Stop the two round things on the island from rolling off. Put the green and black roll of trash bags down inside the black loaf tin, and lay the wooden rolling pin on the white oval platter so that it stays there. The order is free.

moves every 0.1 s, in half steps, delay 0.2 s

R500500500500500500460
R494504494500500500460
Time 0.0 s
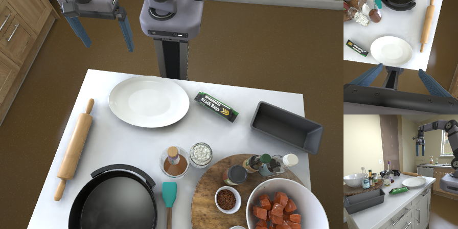C568 R448622359500600501401500517128e477566428

R487510486500500500473
R476522470497500502500
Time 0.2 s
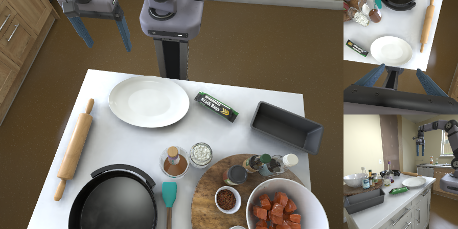C568 R448622359500600501401500517088e476566427

R463532457494500501500
R452544445490500503500
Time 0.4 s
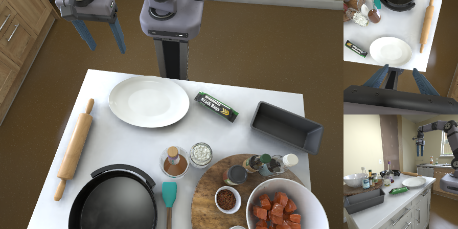C568 R445624356499600500401499516086e475567425

R444554436487500505500
R442558432484500505500
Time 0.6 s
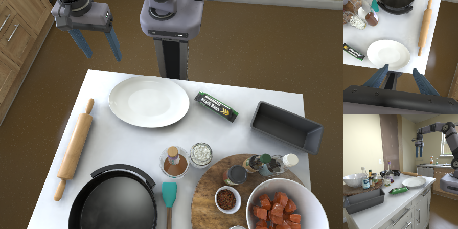C568 R440629350498600497401499516086e473569421

R441560430484500505500
R441562430485500506500
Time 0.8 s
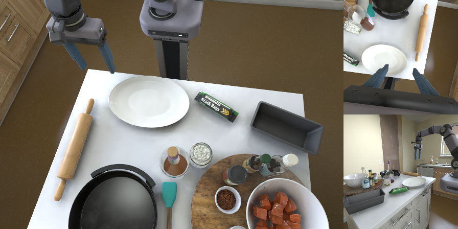C568 R434635343497600492401498516086e470571417

R441562430485500506500
R441560430484500505500
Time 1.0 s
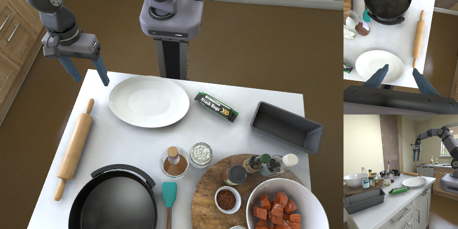C568 R427642335495599487401497516086e466574412

R441560430482500506500
R438560430483500507500
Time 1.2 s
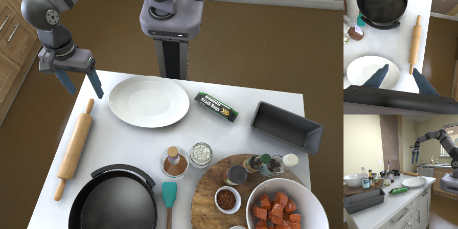C568 R421649328494598482401497517086e462578407

R440558429485500506500
R440558429484500505500
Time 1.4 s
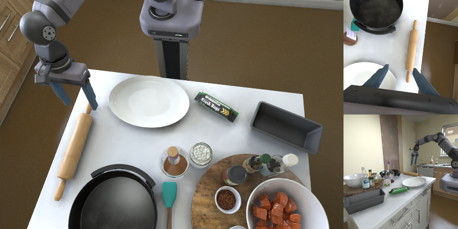C568 R414656320492597476401496517086e459583403

R438558430482500506500
R443552434485500506500
